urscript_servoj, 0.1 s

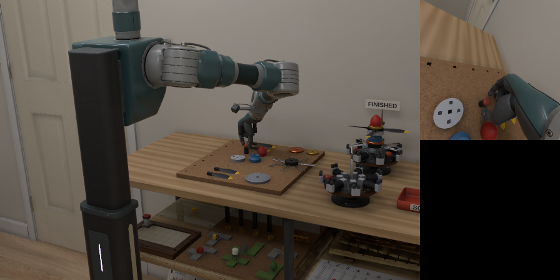R joints 75 32 -102 70 100 -33 -24, 633 -60 55, -2 0 -100, 58 81 -1, 19, tips 15 23 124, 15 71 125, 6 43 74, -10 41 66, -22 39 60. Torso joints 777. Base. Camera -1105 -952 695, 82 49 -30, 50 -86 -5
servoj([1.3150, 0.5584, -1.7787, 1.2268, 1.7533, -0.5742, -0.4248])
rq_move(204)
set_thumb([0.015, 0.023, 0.124])
set_index([0.015, 0.071, 0.125])
set_middle([0.006, 0.043, 0.074])
set_ring([-0.010, 0.041, 0.066])
set_little([-0.022, 0.039, 0.060])
set_torso([0.777])
set_base([0.000, 0.000, 0.0000])

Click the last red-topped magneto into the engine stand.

servoj([1.3046, 0.5467, -1.7909, 1.2092, 1.7660, -0.5558, -0.4396])
rq_move(216)
set_thumb([0.015, 0.025, 0.124])
set_index([0.015, 0.067, 0.125])
set_little([-0.021, 0.039, 0.060])
set_base([0.000, 0.000, 0.0001])
